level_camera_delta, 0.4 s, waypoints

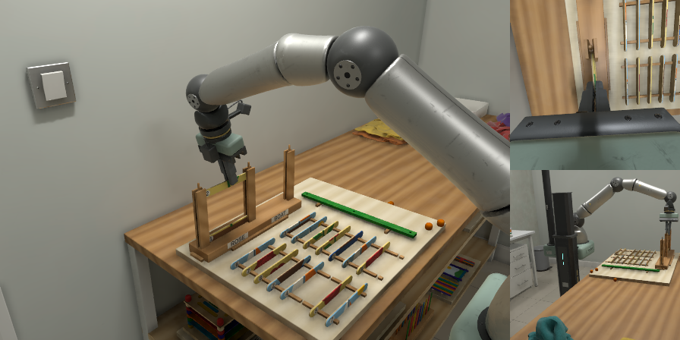R -64 410 886, 19 96 20, 73 0 -69, 3. Base. Camera 593, -1 40 92, 100 2 0

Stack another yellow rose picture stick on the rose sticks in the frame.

R500586501500500500497 B500500500
